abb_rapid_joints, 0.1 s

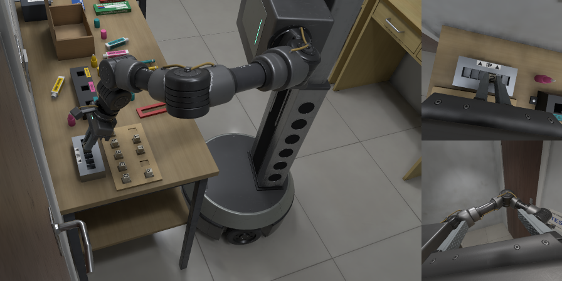R joints 89 20 -37 137 -51 -7 -58, 315 64 495, -4 100 -7, 100 4 6, 110. L joints 102 32 -119 92 -60 -13 -19, 650 299 69, 39 10 -91, 22 -97 -1, 14. Torso joints 654. Base. Camera 535 1114 1070, -20 -62 -76, -98 14 14
T_ROB_R: MoveAbsJ [88.6,20.3,-37.4,137.4,-51.3,-6.7,-58.4], vmax, fine, tool0;
T_ROB_R: g_MoveTo 110.0;
T_ROB_L: MoveAbsJ [102.5,32.3,-118.9,91.5,-60.3,-12.9,-18.7], vmax, fine, tool0;
T_ROB_L: g_MoveTo 14.2;
Set_torso [654.2];
Set_base [0.0,0.0,0.0];

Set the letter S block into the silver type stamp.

T_ROB_R: MoveAbsJ [88.6,20.3,-37.4,137.4,-51.3,-6.6,-58.4], vmax, fine, tool0;
T_ROB_L: MoveAbsJ [101.6,32.3,-119.0,91.1,-59.6,-13.4,-19.1], vmax, fine, tool0;
T_ROB_L: g_MoveTo 11.6;
Set_base [0.1,0.0,0.0];
